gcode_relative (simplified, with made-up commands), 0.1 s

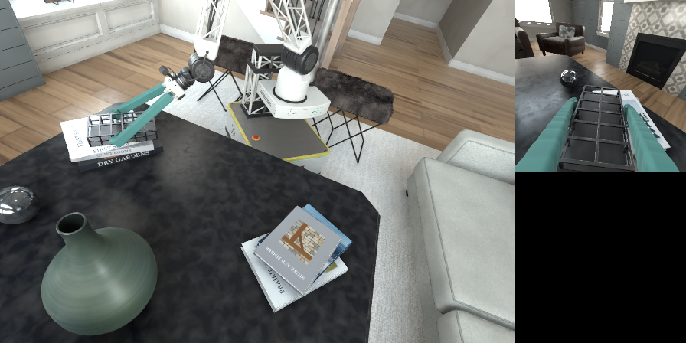R 299 -910 604, 0 -81 -58, -100 0 0, 151. Camera 1250 -794 1286, -62 36 -70, 36 92 16

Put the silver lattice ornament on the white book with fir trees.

G91 G1 X-18.3 Y-15.6 Z-0.5 A0.0 B-0.2 C-0.4 S141.8
